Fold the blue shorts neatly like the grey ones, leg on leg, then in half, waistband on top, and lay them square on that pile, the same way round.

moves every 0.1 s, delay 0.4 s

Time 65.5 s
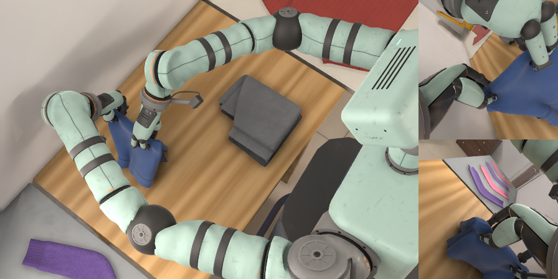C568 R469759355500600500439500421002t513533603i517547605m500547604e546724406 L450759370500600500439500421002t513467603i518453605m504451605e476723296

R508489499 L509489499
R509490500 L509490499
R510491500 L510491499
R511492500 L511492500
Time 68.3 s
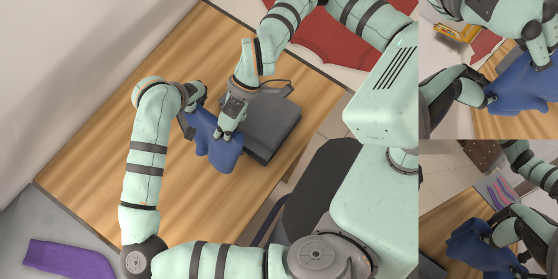C568 R515747354500600500440500420002t513533603i517547605m500547604e567719432 L495747369499600500440499420002t513467603i518453605m504451605e474724283

R514499500 L514499501
R513499500 L513499500
R511499501 L511499500
R509499501 L509499501
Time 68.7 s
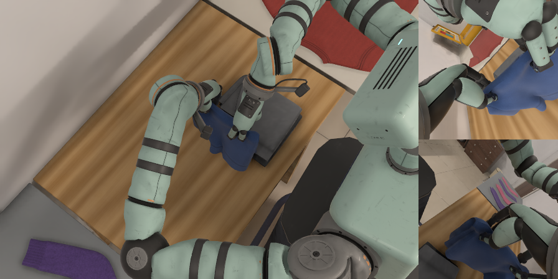C568 R522747354500600500440500420002t513533603i517547605m500547604e571719435 L503747370499600500440499420002t513467603i518453605m504451605e474724284

R508498500 L508498500
R506498500 L506498500
R504499500 L504499500
R503499499 L503499500
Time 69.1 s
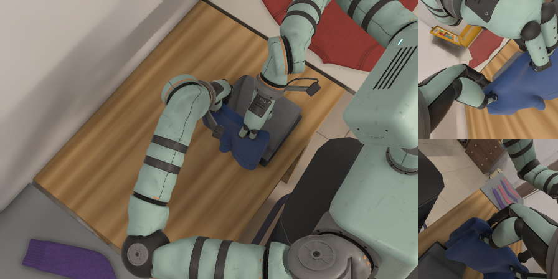C568 R528747355500600500440500420002t513533603i517547605m500547604e574718437 L508747370499600500440499420002t513467603i518453605m504451605e474724286

hold
hold
hold
hold
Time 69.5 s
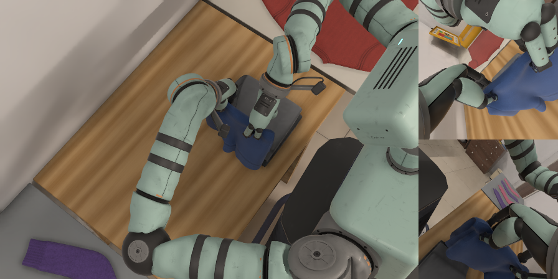C568 R530747355500600500440500420002t513533603i517547605m500547604e576718438 L511747371500600500440499420002t513467603i518453605m504451605e474724287

hold
L500499499
hold
hold
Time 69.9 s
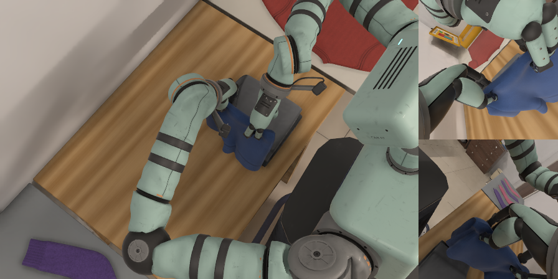C568 R530747355501600500440500420002t513533603i517547605m500547604e576718438 L511747371500600500440500420002t513467603i518453605m504451605e474724287

hold
R501499499500500501500 L500499500
R501500500499499502500
R501501501498499502500 L501500500499500501500
